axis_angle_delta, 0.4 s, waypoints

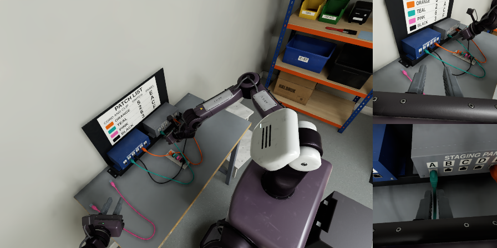R 620 -149 62, 71 0 -71, -1 -100 0, 10. L 479 266 232, 53 -75 -39, -82 -57 0, 30. Base. Camera 80 298 965, 43 -49 -76, -79 -60 -6

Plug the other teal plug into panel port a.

right position: 0.3 0.0 0.0; rotation: 0.30 0.92 0.25 0.1; gripper: 0.0
left position: 0.0 0.0 0.0; rotation: 1.00 -0.07 0.07 0.1
base: 0.0 0.0 0.0
